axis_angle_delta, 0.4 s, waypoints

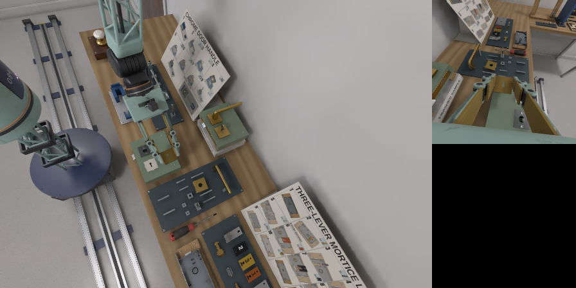R 532 -477 141, 4 -68 -74, -100 -3 -2, 51. Base. Camera 471 -761 891, 30 29 -91, 87 -46 14

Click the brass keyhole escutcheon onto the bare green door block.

position: -7.1 1.3 -3.4; rotation: -0.07 0.40 -0.91 2.7; gripper: 4.1
base: 0.0 0.0 0.0
